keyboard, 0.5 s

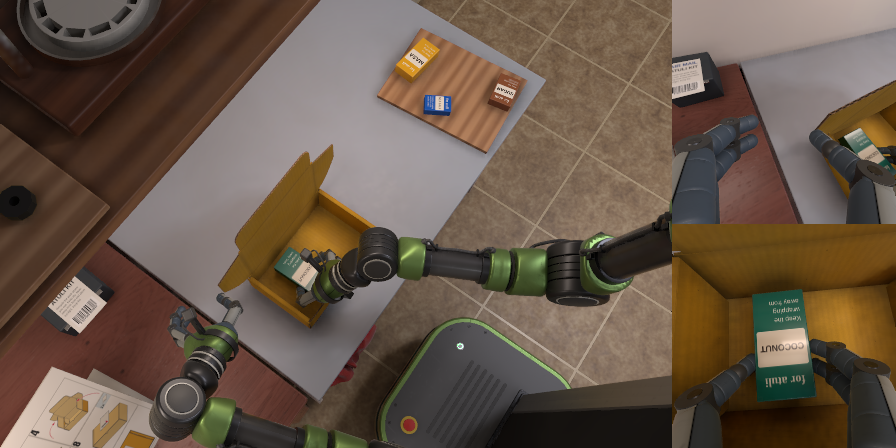R -49 1209 283, -38 88 28, 58 0 81, 53, tips 0 -36 145, 12 34 147, -12 34 147. L -240 1067 191, -31 69 66, 90 -1 44, 55, tips 0 37 145, 12 -36 147, -12 -36 146. Base. Camera 1994, 0 95 31, 100 0 0

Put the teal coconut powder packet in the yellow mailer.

R> f4 z14 thumb 0 -8 0 index 0 8 0 middle 0 10 0
